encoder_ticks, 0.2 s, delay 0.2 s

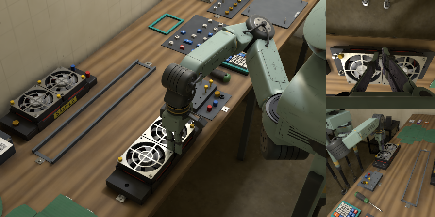R joints 52 103 -68 139 -65 94 -96, 495 103 82, 0 0 -100, -11 99 0, 7. Torso joints 574. Base. Camera 20 813 1025, 43 -59 -68, -80 -60 1
2643,3216,1279,3631,1309,3122,956,7,574,0,0,2048

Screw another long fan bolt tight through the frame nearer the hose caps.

2659,3290,1254,3623,1334,3054,1567,0,574,0,0,2048
